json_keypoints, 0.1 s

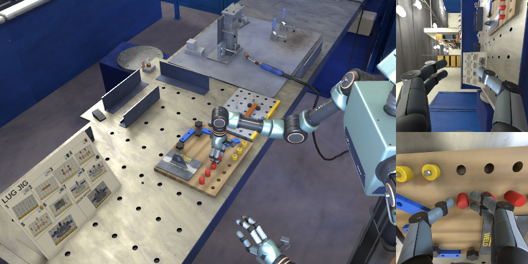R 562 -322 36, 0 0 -100, 50 86 0, 30, tips 0 -24 145, 12 23 147, -12 23 146. L 501 200 256, 65 -76 2, 5 2 -100, 55, tips 0 37 145, 12 -35 146, -12 -35 146. Base. Camera 589 884 1283, 4 -74 -67, -100 -3 -3
{"right": {"points": [561.5, -321.7, 156.2, 549.1, -343.5, 36.3, 574.2, -300.5, 36.2], "thumb": [0.0, -24.3, 144.9], "index": [11.5, 22.7, 146.5], "middle": [-11.5, 22.6, 146.4]}, "left": {"points": [422.3, 291.1, 253.5, 502.6, 201.1, 218.0, 499.0, 199.6, 293.0], "thumb": [0.0, 36.7, 145.4], "index": [11.5, -35.5, 146.3], "middle": [-11.5, -35.5, 146.3]}, "base": [0.0, 0.0, 0.000]}

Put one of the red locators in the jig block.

{"right": {"points": [561.9, -321.4, 156.5, 549.6, -343.4, 36.6, 574.8, -300.2, 36.5], "thumb": [0.0, -24.4, 144.9], "index": [11.5, 22.8, 146.4], "middle": [-11.5, 22.7, 146.3]}, "left": {"points": [422.3, 291.1, 253.6, 502.6, 201.2, 217.8, 499.0, 199.6, 293.2], "index": [11.5, -35.8, 146.3], "middle": [-11.5, -35.8, 146.3]}, "base": [0.0, 0.1, 0.000]}
